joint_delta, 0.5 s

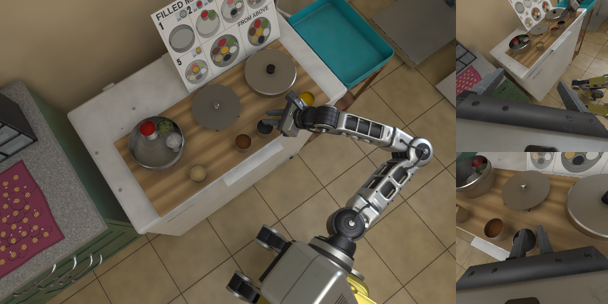R joints 84 106 -66 125 -87 57 13, 406 -407 936, 73 13 -67, 17 -99 0, 22. L joints 84 70 -22 107 -56 91 -35, 352 246 1137, 43 -74 -52, -88 -20 -43, 110. Torso joints 234. Base. Camera 299 -8 1888, 15 -23 -96, -84 -54 0

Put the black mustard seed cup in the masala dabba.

R480522462512484446490500 B500500500
